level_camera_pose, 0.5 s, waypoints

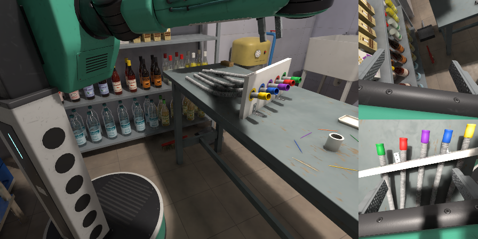R 333 88 741, 18 96 -21, -75 0 -66, 110. L -460 -74 1250, 66 68 32, 3 40 -91, 110. Camera 1148, -2 50 87, 100 3 0
R583522435518596479425500434110 L385482562566568532503540409110

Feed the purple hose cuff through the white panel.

R584521435517597481426500433110 L385482563
